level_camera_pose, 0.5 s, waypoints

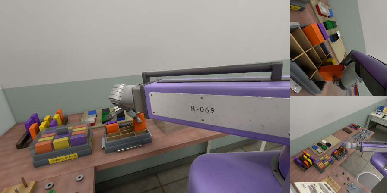R -51 326 607, 47 86 20, -32 -5 95, 3, tips 14 29 122, 16 62 122, 7 33 71, -8 29 65, -17 31 57. Base. Camera 441, -2 33 95, 100 5 0
R487581402547586520468495595003t500500500i500500500m500500500r500500500l500500500 B500500500

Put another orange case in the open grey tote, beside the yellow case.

R487582402546586520469495595003m499500500r500500501l501500501
